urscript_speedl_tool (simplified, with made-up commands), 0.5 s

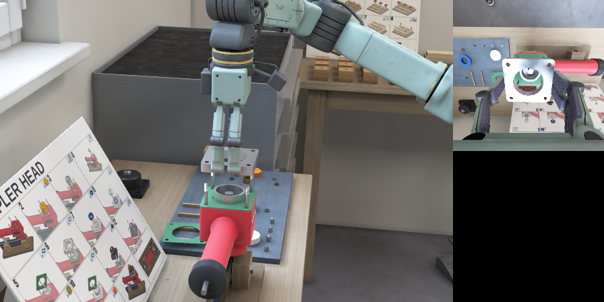R 16 398 1078, 0 100 1, -14 1 -99, 83. Base. Camera 628, 1 34 94, 100 -3 0

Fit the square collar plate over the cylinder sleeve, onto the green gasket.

speedl(in_tool([0.002, 0.009, 0.021, 0.00, 0.00, 0.00]), a=5)
rq_move(95)
set_base([0.000, 0.000, 0.000])
